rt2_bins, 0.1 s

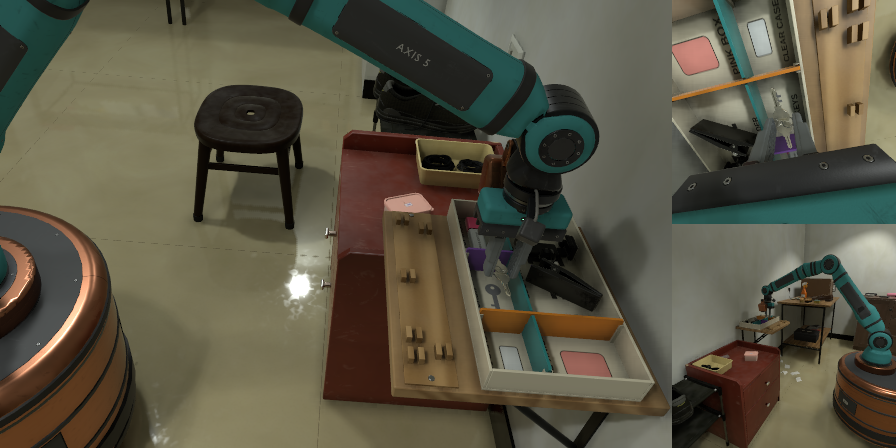R 952 -75 691, 0 0 -100, -100 0 0, 24. Base. Camera 691 -646 1209, 3 78 -63, 100 3 8

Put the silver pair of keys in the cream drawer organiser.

0 128 128 125 128 128 128 255 128 128 128
